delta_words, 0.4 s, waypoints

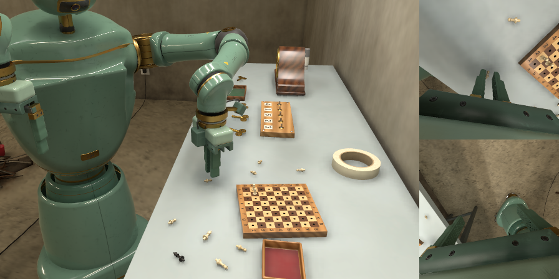R -373 316 601, 0 100 0, -97 0 22, 110. L 3 450 717, 0 100 0, 45 0 -89, 15. Camera 1283, 0 46 89, 100 1 0

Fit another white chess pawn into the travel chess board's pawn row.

R right 0 L down 22 away 1 tipaway 1 cw 2
